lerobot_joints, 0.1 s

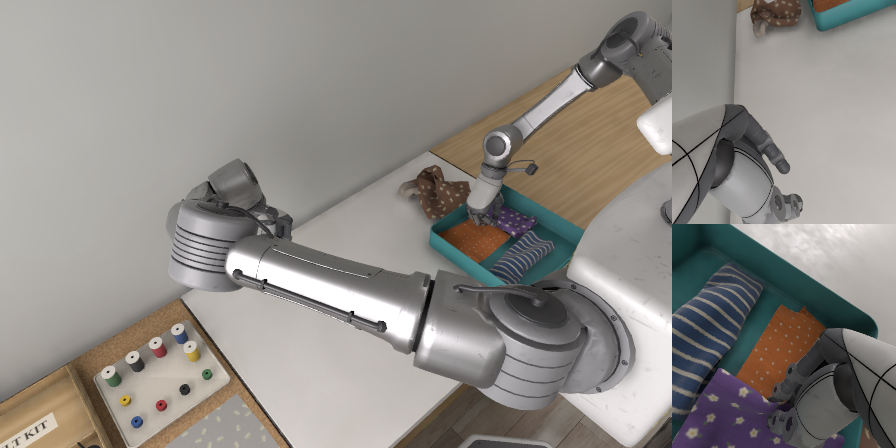R joints 79 63 -126 89 -52 32 103, 502 -334 833, -9 -37 -92, 0 93 -37, 0, tips 16 36 133, 25 50 134, 5 50 135, -11 51 131. L joints 86 50 -111 65 -46 51 125, 673 228 957, -20 28 -94, -32 88 34, 14, tips 15 -29 134, 16 -72 136, 7 -47 80, -11 -44 71. Torso joints 801. Base. Camera -22 549 1783, 58 -41 -70, -62 -79 -5
{"right_j1.pos": 79.4, "right_j2.pos": 63.4, "right_j3.pos": -126.5, "right_j4.pos": 89.3, "right_j5.pos": -51.6, "right_j6.pos": 32.4, "right_j7.pos": 103.0, "right_grip.pos": 0, "right_thumb_x.pos": 16.2, "right_thumb_y.pos": 35.5, "right_thumb_z.pos": 133.1, "right_index_x.pos": 25.2, "right_index_y.pos": 50.2, "right_index_z.pos": 134.3, "right_middle_x.pos": 5.4, "right_middle_y.pos": 50.1, "right_middle_z.pos": 134.7, "right_ring_x.pos": -11.1, "right_ring_y.pos": 51.5, "right_ring_z.pos": 131.5, "left_j1.pos": 85.6, "left_j2.pos": 50.5, "left_j3.pos": -111.3, "left_j4.pos": 65.4, "left_j5.pos": -46.3, "left_j6.pos": 51.4, "left_j7.pos": 124.7, "left_grip.pos": 13, "left_thumb_x.pos": 15.1, "left_thumb_y.pos": -29.4, "left_thumb_z.pos": 134.0, "left_index_x.pos": 16.5, "left_index_y.pos": -71.8, "left_index_z.pos": 135.7, "left_middle_x.pos": 6.8, "left_middle_y.pos": -47.0, "left_middle_z.pos": 79.8, "left_ring_x.pos": -10.7, "left_ring_y.pos": -43.7, "left_ring_z.pos": 71.4, "t1.pos": 800.8, "forward.pos": 0.0, "left.pos": 0.0, "turn_left.pos": 0.0}

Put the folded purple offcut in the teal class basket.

{"right_j1.pos": 79.3, "right_j2.pos": 63.0, "right_j3.pos": -126.6, "right_j4.pos": 89.3, "right_j5.pos": -51.7, "right_j6.pos": 32.1, "right_j7.pos": 103.3, "right_grip.pos": 0, "right_thumb_x.pos": 17.0, "right_thumb_y.pos": 53.1, "right_thumb_z.pos": 127.4, "right_index_x.pos": 21.7, "right_index_y.pos": 40.3, "right_index_z.pos": 129.7, "right_middle_x.pos": 5.4, "right_middle_y.pos": 44.4, "right_middle_z.pos": 131.6, "right_ring_x.pos": -11.1, "right_ring_y.pos": 52.4, "right_ring_z.pos": 131.5, "left_j1.pos": 85.6, "left_j2.pos": 50.5, "left_j3.pos": -111.3, "left_j4.pos": 65.4, "left_j5.pos": -46.3, "left_j6.pos": 51.4, "left_j7.pos": 124.8, "left_grip.pos": 13, "left_thumb_x.pos": 14.8, "left_thumb_y.pos": -28.6, "left_thumb_z.pos": 134.1, "left_index_x.pos": 16.4, "left_index_y.pos": -71.4, "left_index_z.pos": 135.7, "left_middle_x.pos": 6.7, "left_middle_y.pos": -47.1, "left_middle_z.pos": 80.0, "left_ring_x.pos": -10.7, "left_ring_y.pos": -43.7, "left_ring_z.pos": 71.2, "t1.pos": 800.8, "forward.pos": 0.0, "left.pos": 0.0, "turn_left.pos": 0.0}
